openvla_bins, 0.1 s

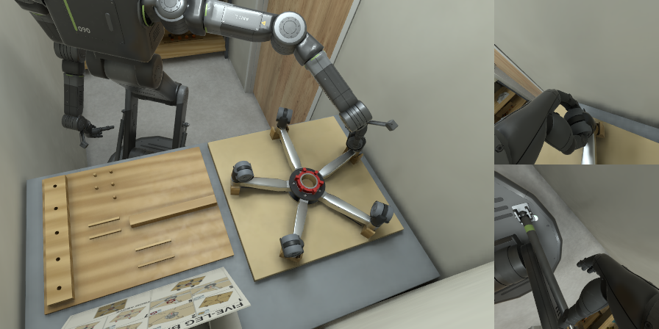R -703 -166 1555, 58 -13 80, -76 27 59, 96, tips 15 -12 123, 21 106 124, 4 106 125, -12 107 122, -28 104 102. L 388 -89 1094, 12 63 77, -40 74 -54, 43, tips 14 -17 124, 24 -75 125, 6 -75 125, -10 -43 56, -22 -42 51. Base. Camera 1776, 11 -54 -84

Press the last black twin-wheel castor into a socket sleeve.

128 128 128 128 128 128 255 128 128 128 128 128 128 128 128 128 128 128 128 128 128 128 128 130 129 128 129 128 76 128 128 128 128 128 128 128 128 128 128 128 128 128 128 128 128 128 128
